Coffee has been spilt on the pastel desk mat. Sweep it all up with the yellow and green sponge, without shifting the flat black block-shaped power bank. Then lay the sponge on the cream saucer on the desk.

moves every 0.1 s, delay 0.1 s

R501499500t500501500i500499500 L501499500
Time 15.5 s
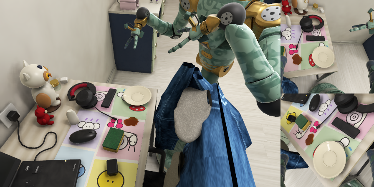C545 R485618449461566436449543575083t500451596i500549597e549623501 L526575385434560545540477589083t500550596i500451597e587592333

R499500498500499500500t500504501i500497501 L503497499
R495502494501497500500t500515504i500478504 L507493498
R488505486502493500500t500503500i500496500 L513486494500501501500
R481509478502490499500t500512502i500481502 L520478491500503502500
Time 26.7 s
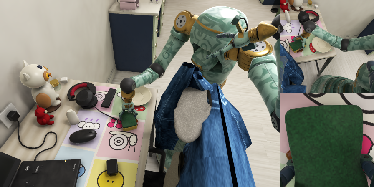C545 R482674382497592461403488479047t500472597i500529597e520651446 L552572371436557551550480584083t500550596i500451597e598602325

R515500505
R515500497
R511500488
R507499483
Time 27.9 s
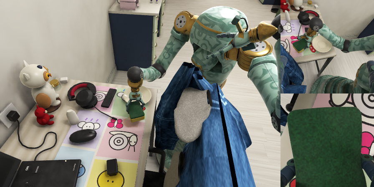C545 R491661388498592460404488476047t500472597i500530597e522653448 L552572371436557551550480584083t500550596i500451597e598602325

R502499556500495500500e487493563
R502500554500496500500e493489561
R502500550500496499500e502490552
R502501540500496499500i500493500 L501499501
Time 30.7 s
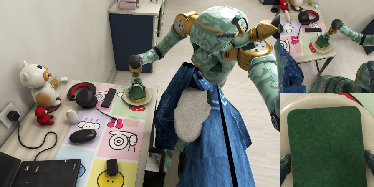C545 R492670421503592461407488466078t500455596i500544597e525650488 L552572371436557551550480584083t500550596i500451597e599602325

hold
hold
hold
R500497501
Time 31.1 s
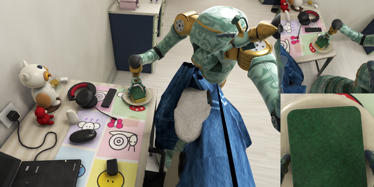C545 R492670421503592461407488467079t500455596i500545597e525650488 L552572371436557551550480584083t500550596i500451597e599602325

R500492501
R500485502
R500477504
R500470507e486490504
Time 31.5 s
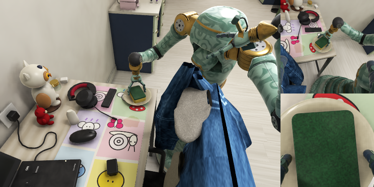C545 R492666421503592461407488467079t500455596i500545597e523649488 L552572371436557551550480584083t500550596i500451597e599602325

R500466512e481481512
R500465516e479473520
R500467516e480468522
R500473514e485473518
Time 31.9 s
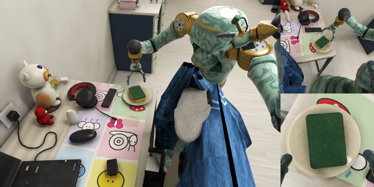C545 R492651427502592461407488467079t500455596i500545597e516642493 L552572371436557551550480584083t500550596i500451597e599602325

R500482510
R500490505
R500496502
hold
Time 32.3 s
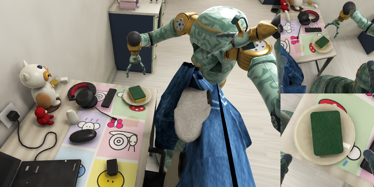C545 R492645430503592460407488467079t500455596i500545597e512634499 L552572371436557551550480584083t500550596i500451597e598602325

hold
hold
hold
hold
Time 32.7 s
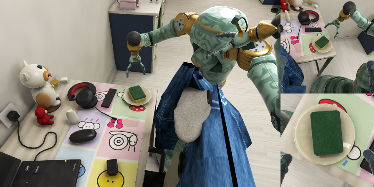C545 R492645430503592460407488467079t500455596i500545597e512634499 L552572371436557551550480584083t500550596i500451597e598602325

hold
hold
hold
hold
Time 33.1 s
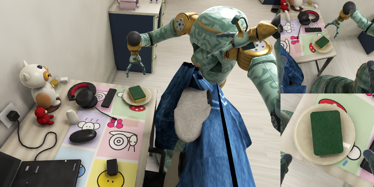C545 R492645430503592461407488467079t500455596i500545597e512634499 L552572371436557551550480584083t500550596i500451597e598602325

hold
hold
hold
hold
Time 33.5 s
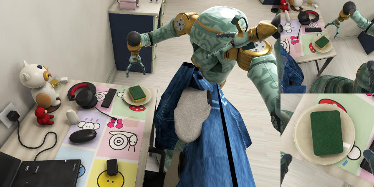C545 R492645430503592460407488467079t500455596i500545597e512634499 L552572371436557551550480584083t500550596i500451597e598602325

hold
hold
hold
hold
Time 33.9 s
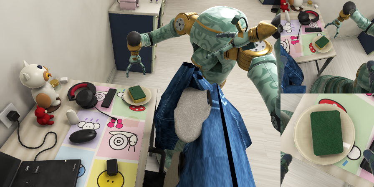C545 R492645430503592460407488467079t500455596i500545597e512634499 L552572371436557551550480584083t500550596i500451597e598602325

hold
hold
hold
hold
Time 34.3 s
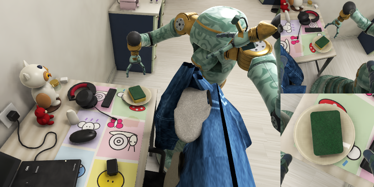C545 R492645430503592460407488467079t500455596i500545597e512634499 L552572371436557551550480584083t500550596i500451597e598602325

done
